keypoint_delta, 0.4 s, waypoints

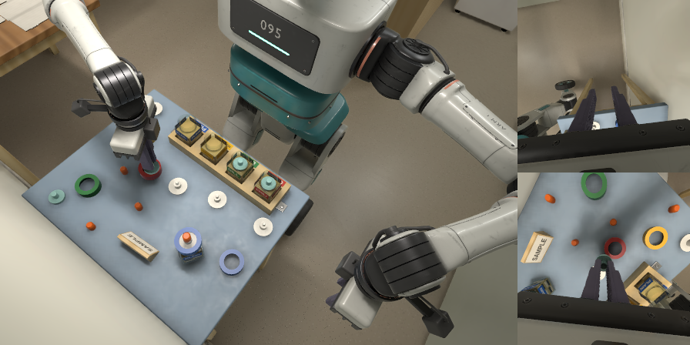R -200 696 383, -1 100 -1, 12 1 99, 12. L 203 621 82, 0 100 0, -60 0 -80, 32. Base. Camera 800, 8 88 46, 100 -9 0

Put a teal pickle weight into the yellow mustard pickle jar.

R602461551501500506500500497 L500500500500500500500500500 B500500500
